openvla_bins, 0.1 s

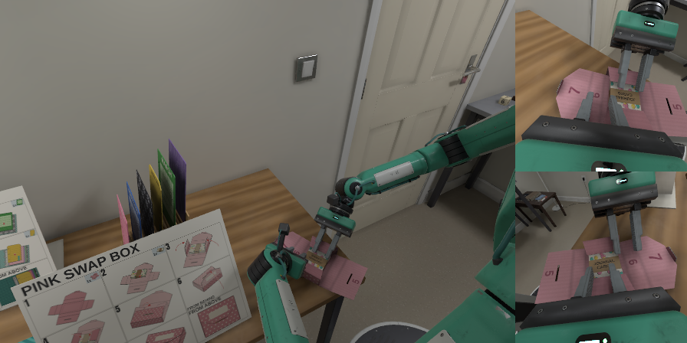R 191 238 900, -44 89 -14, -83 -34 44, 30. L 116 243 895, 45 7 89, 83 34 -45, 30. Base. Camera 781, -1 -78 -62

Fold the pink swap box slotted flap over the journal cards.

129 122 122 130 128 128 68 128 128 128 128 128 128 69 128 128 128
